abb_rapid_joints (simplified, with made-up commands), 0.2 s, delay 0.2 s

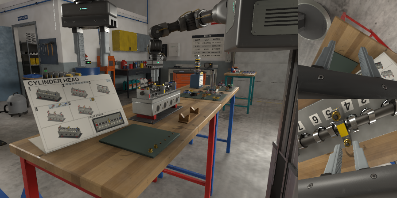R joints 95 60 -111 86 -74 3 139, 505 -511 207, 1 0 -100, 39 92 0, 22. L joints 120 40 -119 124 -71 14 -97, 448 280 336, 0 1 -100, 100 5 0, 48. Torso joints 932. Base. Camera 196 679 343, 27 -94 -21, -96 -28 0
T_ROB_R: MoveAbsJ [94.9,60.0,-110.5,86.1,-73.6,3.3,138.9], v10, fine, tool0;
T_ROB_R: g_MoveTo 22.5;
T_ROB_L: MoveAbsJ [119.7,40.1,-118.6,123.7,-70.9,13.9,-96.8], v10, fine, tool0;
T_ROB_L: g_MoveTo 47.6;
Set_torso [932.0];
Set_base [0.0,0.0,0.0];

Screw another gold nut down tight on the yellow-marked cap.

T_ROB_R: MoveAbsJ [99.6,64.5,-114.3,97.4,-74.0,2.4,135.9], v300, fine, tool0;
T_ROB_L: MoveAbsJ [119.6,40.1,-118.7,123.7,-70.8,13.8,-96.8], v10, fine, tool0;
